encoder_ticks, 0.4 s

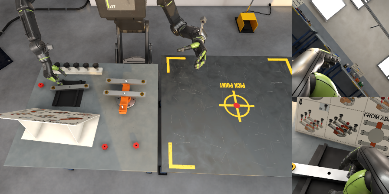R joints 79 85 -112 103 108 -14 12, 433 -367 83, 4 50 -87, 100 -9 0, 29, tips 15 17 125, 15 78 126, 6 44 74, -10 41 66, -21 39 60. L joints -6 24 35 120 89 -37 39, 455 354 342, 61 -78 13, -76 -62 -17, 96, tips 15 12 123, 21 -106 124, 4 -106 125, -13 -107 122, -28 -104 102. Torso joints 411. Base. Camera 989 200 965, -45 -4 -89, -5 100 -3
2948,3019,771,3216,3274,1891,2181,29,15,17,125,15,78,126,6,44,74,-10,41,66,-21,39,60,1974,2315,2442,3412,3059,1623,2495,96,15,12,123,21,-106,124,4,-106,125,-13,-107,122,-28,-104,102,411,0,0,2048

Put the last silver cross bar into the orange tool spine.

2915,2923,701,3172,3140,2008,2333,29,15,17,125,14,79,126,6,44,74,-10,40,65,-21,39,59,1973,2310,2440,3407,3066,1623,2480,96,15,12,123,21,-106,124,4,-106,125,-13,-107,122,-28,-104,102,415,0,0,2048
